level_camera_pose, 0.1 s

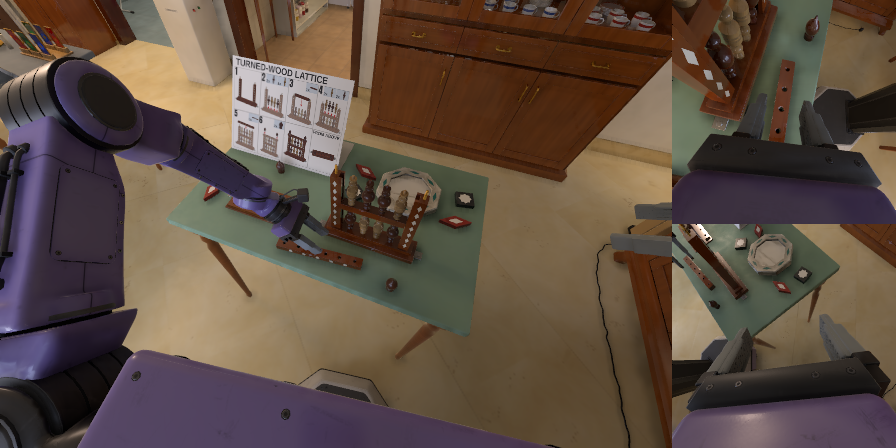R 532 410 274, -44 71 55, 79 0 62, 94. L -44 616 367, 68 70 -19, -27 0 -96, 47. Base. Camera 696, 0 83 56, 100 0 0
R633602318456571555579500562094 L489654342568570481473500404047 B500500500

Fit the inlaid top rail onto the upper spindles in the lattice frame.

L488661342568570480472500404047
